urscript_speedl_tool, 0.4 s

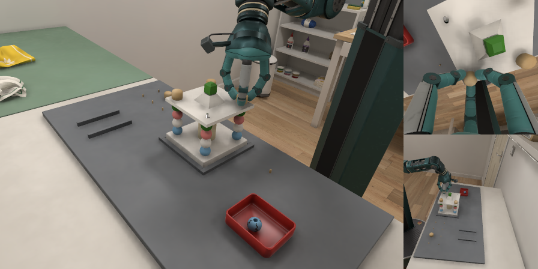R 104 276 573, 0 100 1, 16 -1 99, 21, tips 0 -19 151, 15 9 151, -17 10 151. Base. Camera 429, 3 56 83, 100 -5 0

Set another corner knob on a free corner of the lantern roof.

speedl(in_tool([0.000, -0.002, 0.000, 0.01, 0.00, 0.72]), a=5)
rq_move(215)
set_thumb([0.000, -0.028, 0.010])
set_index([0.033, 0.018, 0.015])
set_middle([-0.035, 0.022, 0.017])
set_base([0.000, 0.000, 0.000])
